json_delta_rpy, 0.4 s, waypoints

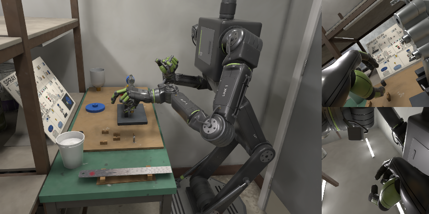R 290 -53 306, 64 30 70, -51 85 10, 5, tips 18 33 106, 18 62 108, 7 44 74, -10 40 66, -21 39 59. L 474 65 129, 71 -10 -70, -70 0 -71, 50, tips 15 -16 125, 24 -80 125, 6 -82 125, -10 -40 66, -21 -39 60. Base. Camera 479 1005 534, -17 -90 -40, -98 17 4

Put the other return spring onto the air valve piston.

{"right": {"position": {"x": 0.2, "y": 0.5, "z": 0.0}, "rotation": {"roll": 0.0, "pitch": -0.1, "yaw": 0.0}, "thumb": {"thumb_x": 0.5, "thumb_y": -0.2, "thumb_z": 0.1}, "index": {"index_x": -0.1, "index_y": 0.4, "index_z": 0.0}, "middle": {"middle_x": 0.0, "middle_y": 0.1, "middle_z": 0.2}, "little": {"little_x": 0.3, "little_y": 0.0, "little_z": 0.1}}, "left": {"position": {"x": -19.5, "y": 74.3, "z": -23.1}, "rotation": {"roll": 3.8, "pitch": 27.4, "yaw": 2.5}, "grip": 0.30, "thumb": {"thumb_x": 0.2, "thumb_y": -10.1, "thumb_z": 0.0}, "index": {"index_x": 0.0, "index_y": 10.6, "index_z": -0.4}, "middle": {"middle_x": 0.0, "middle_y": 12.8, "middle_z": -0.5}, "ring": {"ring_x": -0.1, "ring_y": -0.1, "ring_z": -0.6}, "little": {"little_x": 0.3, "little_y": 0.1, "little_z": 0.0}}, "base": {"forward": 0.0, "left": -0.1, "turn_left": 0.0}}
